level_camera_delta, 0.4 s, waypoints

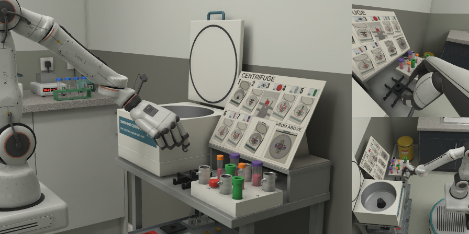R -1 386 1507, 35 85 40, 75 1 -67, 33, tips 21 29 177, 21 104 178, 9 62 105, -14 57 94, -30 56 85. Base. Camera 531, 0 19 98, 100 0 0

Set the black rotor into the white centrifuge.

R499500501500500500501t500500500i500499500m500500500r500500500l500500500 B557500499
